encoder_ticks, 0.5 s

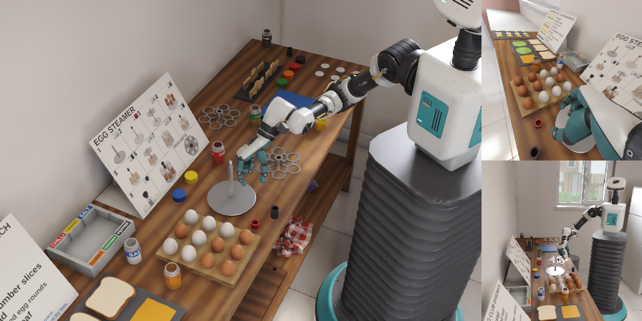R joints -7 41 128 31 -67 55, 437 -298 141, 15 40 -91, 94 -35 0, 26, tips 15 19 124, 16 75 125, 6 44 74, -10 40 66, -21 39 60. Torso joints 325. Base. Camera 1077 674 1268, -39 -63 -67, -85 53 -1
1965,2518,3507,2398,1289,2671,26,15,19,124,16,75,125,6,44,74,-10,40,66,-21,39,60,325,0,0,2048

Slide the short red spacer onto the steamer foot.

1937,2399,3437,2335,1363,2608,23,15,20,125,15,74,126,6,44,74,-10,40,66,-21,39,59,325,0,0,2048
